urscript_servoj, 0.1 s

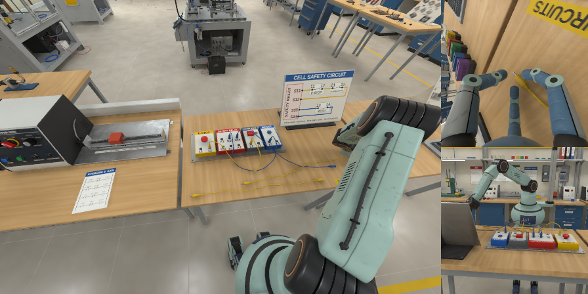R joints 44 55 86 -92 28 -48, 371 -589 39, -1 -74 -67, 1 67 -74, 29, tips 0 -23 146, 20 11 146, -20 11 146. Torso joints 275. Base. Camera 45 200 715, 58 -8 -81, -14 -99 0
servoj([0.7752, 0.9514, 1.4999, -1.6102, 0.4951, -0.8386])
rq_move(202)
set_thumb([0.000, -0.023, 0.146])
set_index([0.020, 0.011, 0.146])
set_middle([-0.020, 0.011, 0.146])
set_torso([0.275])
set_base([0.000, 0.000, 0.0000])

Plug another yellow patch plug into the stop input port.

servoj([0.7715, 0.9643, 1.4823, -1.5996, 0.4979, -0.8476])
rq_move(210)
set_thumb([0.000, -0.021, 0.146])
set_index([0.019, 0.011, 0.146])
set_middle([-0.019, 0.011, 0.146])
set_base([0.000, 0.000, -0.0001])
